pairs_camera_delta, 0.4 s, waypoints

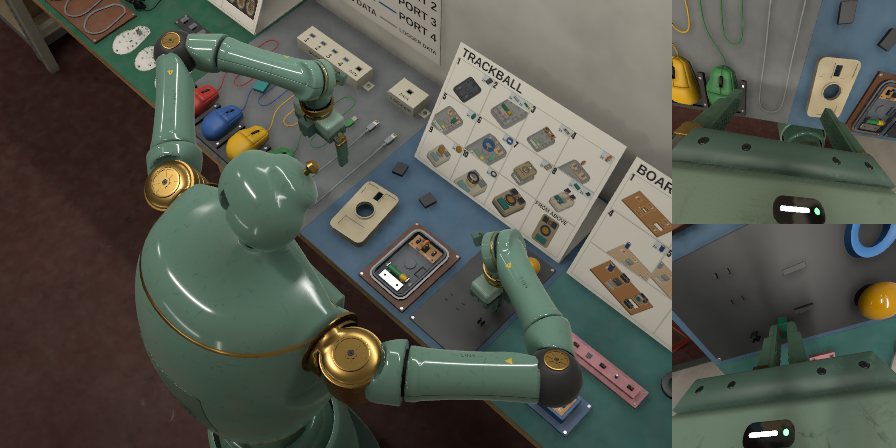R 328 160 1662, 9 53 84, 79 -56 26, 11. L -25 -172 1766, 10 53 84, 67 59 -45, 110. Base. Camera 1551, -9 -53 -84

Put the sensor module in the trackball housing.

R: position x=-1 y=-7 z=-10 grip=-11 | L: position x=+0 y=+0 z=+0
